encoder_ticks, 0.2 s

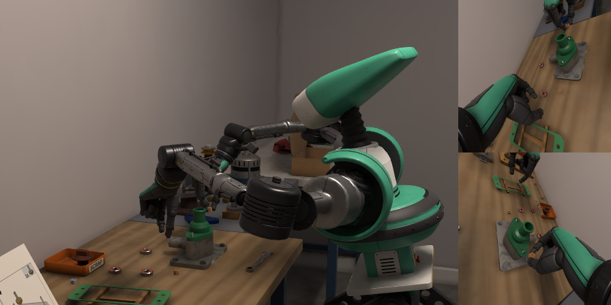R joints 123 55 -100 119 -86 53 -165, 486 -70 122, -1 1 -100, 63 78 0, 1, tips 15 35 124, 16 58 125, 7 45 63, -10 43 56, -22 41 51. L joints 130 76 -105 119 102 -59 -2, 493 216 137, 1 0 -100, -71 70 0, 15, tips 15 -26 124, 15 -68 126, 6 -44 74, -10 -40 66, -21 -39 59. Torso joints 164. Base. Camera -102 1554 575, 31 -94 -17, -95 -31 1
3447,2668,906,3398,1075,2656,173,1,15,35,124,16,58,125,7,45,63,-10,43,56,-22,41,51,3523,2911,855,3398,3205,1375,2020,15,15,-26,124,15,-68,126,6,-44,74,-10,-40,66,-21,-39,59,164,0,0,2048

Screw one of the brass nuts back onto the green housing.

3433,2632,912,3377,1086,2645,157,0,17,43,122,17,49,122,6,45,63,-10,42,57,-21,41,51,3522,2911,854,3398,3205,1375,2020,15,15,-26,124,15,-67,125,6,-43,74,-10,-41,66,-21,-39,60,164,0,0,2048
